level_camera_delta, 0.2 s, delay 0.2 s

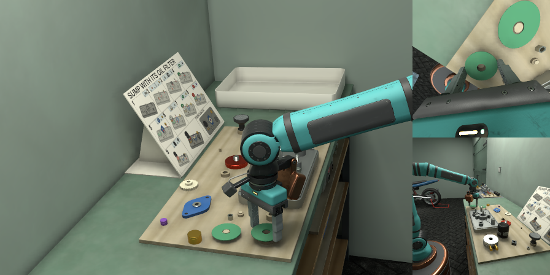R 69 745 1110, 0 100 0, -58 0 81, 70. Camera 788, -4 41 91, 100 10 0

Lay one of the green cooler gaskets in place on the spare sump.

R506422549500500500490
